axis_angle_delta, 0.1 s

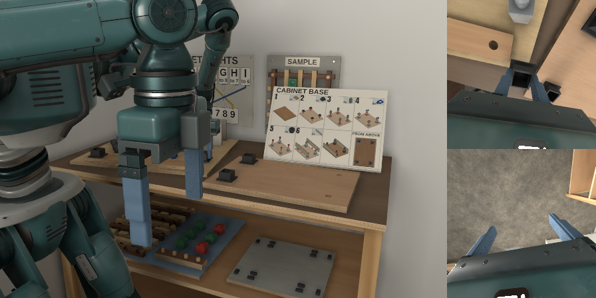R 500 -267 274, 0 0 -100, 0 100 0, 110. L 182 507 77, 0 0 -100, 99 11 0, 38. Base. Camera 703 -615 462, -35 89 -29, 93 37 0

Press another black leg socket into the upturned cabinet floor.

right position: 0.2 0.2 -0.1; rotation: -0.67 0.74 0.09 0.3
left position: 0.2 0.2 -0.2; rotation: -0.58 0.82 0.01 0.3; gripper: 2.8
base: 2.7 2.1 0.3
